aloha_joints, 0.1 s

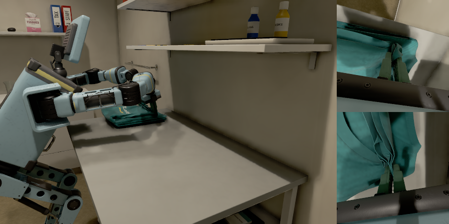R joints 132 20 -89 76 83 -82 -34, 662 -84 852, 28 7 -96, 96 1 28, 5. L joints 134 22 -90 79 83 -86 147, 654 115 856, 26 1 -96, 96 0 26, 8. Torso joints 254. Base. Camera 35 -1339 1236, 48 83 -27, 87 -50 0
[2.336, 0.392, -1.577, 1.377, 1.455, -1.501, 2.558, 0.08, 2.310, 0.346, -1.552, 1.328, 1.457, -1.438, -0.599, 0.04, 0.254, 0.000, 0.000, 0.000]

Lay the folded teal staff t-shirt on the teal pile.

[2.334, 0.396, -1.577, 1.384, 1.453, -1.500, 2.562, 0.05, 2.310, 0.349, -1.552, 1.336, 1.456, -1.438, -0.594, 0.00, 0.254, 0.002, 0.000, 0.002]
